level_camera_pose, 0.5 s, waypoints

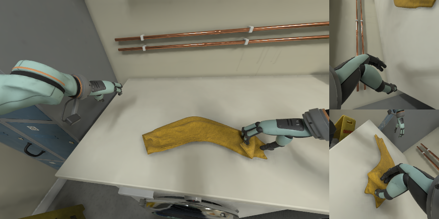R 239 310 168, -9 99 6, -85 -11 52, 27, tips 13 20 104, 18 59 105, 4 60 105. L -225 225 342, -31 76 57, -84 7 -54, 52, tips 13 -7 105, 18 -72 106, 3 -71 105. Base. Head 15 24. Camera 330, -6 67 74, 100 8 0
R560577292491599506415489552027t500500500i500500500m500500500 L444556336469576557416507446052t500500500i500500500m500500500 B500500500 E500500

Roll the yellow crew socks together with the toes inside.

R560578292491599506415489552032t500497501i500503501m500502500 L444556336469576557416507446053
